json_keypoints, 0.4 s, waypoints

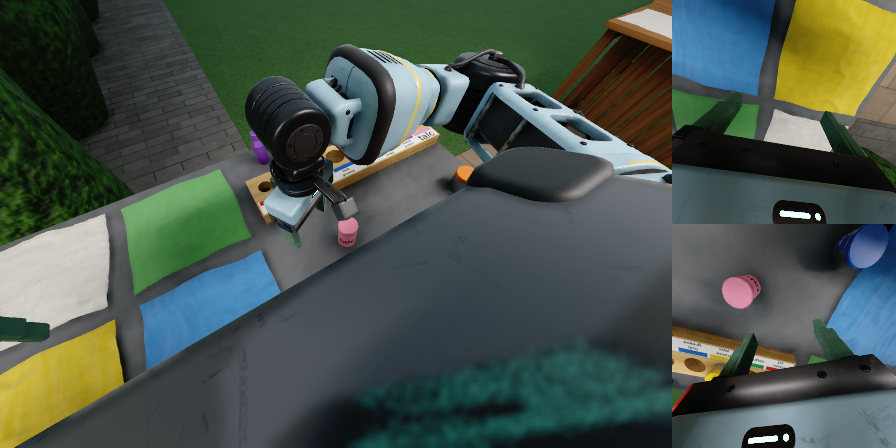R 375 -98 923, 0 1 -100, -50 87 1, 79. L 379 331 984, 0 0 -100, 1 100 0, 110. Base. Head -31 61. Camera 172 -34 1287, 42 -25 -87, -52 -85 0
{"right": {"points": [375.2, -98.4, 1043.3, 399.8, -140.3, 923.0, 350.4, -55.0, 923.6]}, "left": {"points": [378.7, 330.8, 1104.1, 379.6, 395.9, 984.1, 378.9, 265.9, 984.0]}, "base": [0.0, 0.0, 0.000], "head": [-0.546, 1.061]}

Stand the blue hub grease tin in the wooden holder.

{"right": {"points": [249.0, -29.3, 1030.6, 286.0, -60.9, 910.3, 211.0, 2.9, 910.8]}, "left": {"points": [378.7, 330.8, 1103.9, 379.6, 395.9, 984.0, 378.9, 265.9, 983.9]}, "base": [-0.1, 0.0, 0.000]}
